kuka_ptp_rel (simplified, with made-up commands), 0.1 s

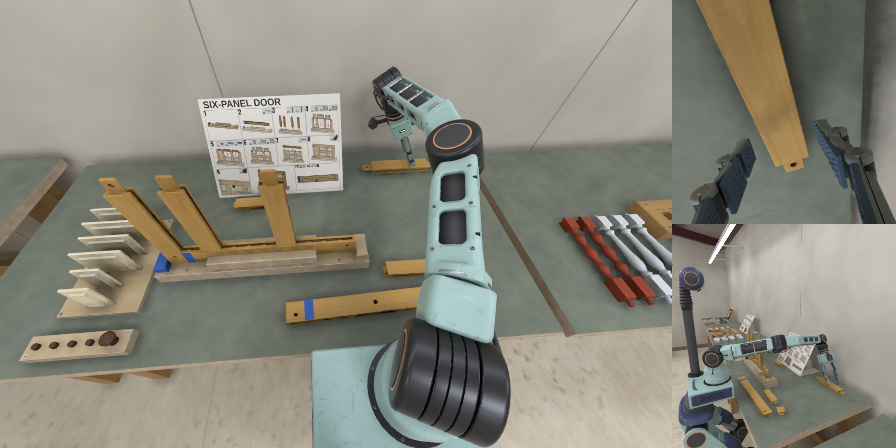R joints 24 79 65 42 91 -85 -73, 734 -187 63, 7 -43 -90, 100 0 8, 66. Torso joints 279. Base. Camera -6 129 647, 61 -5 -79, -8 -100 0

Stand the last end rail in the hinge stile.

PTP_REL {A1 -0.03, A2 0.68, A3 -0.29, A4 0.02, A5 -0.23, A6 0.64, A7 0.34}
